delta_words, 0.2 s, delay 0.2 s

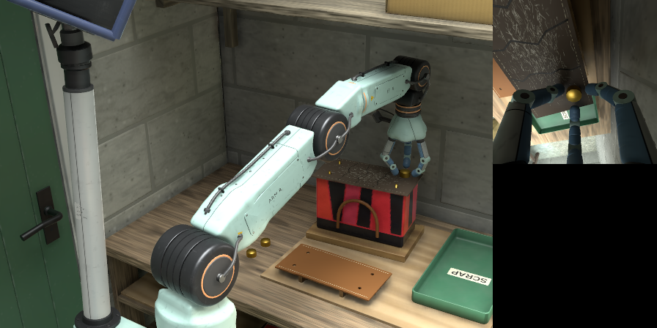R 359 781 1550, 2 100 3, 97 -3 23, 38, tips 0 -27 146, 23 13 146, -24 14 146. Base. Camera 990, -2 44 90, 100 5 0

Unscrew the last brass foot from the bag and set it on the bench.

R right 0 tipaway 2 cw 55 tipleft 2 close 1t500500500i499499500m501500500 B500500500
